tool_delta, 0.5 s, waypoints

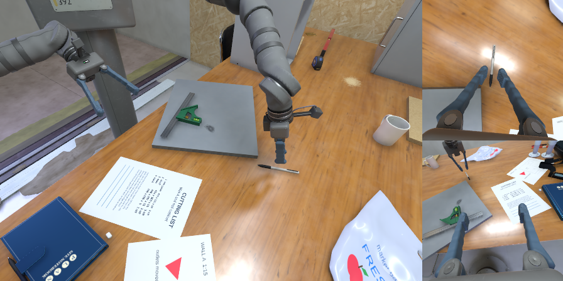R -265 421 556, 71 53 -46, -55 0 -84, 124. L 252 525 445, 28 96 -7, -25 0 -97, 25. Camera 600, 4 73 69, 100 -5 0

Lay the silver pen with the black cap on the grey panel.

L504500549502501493489
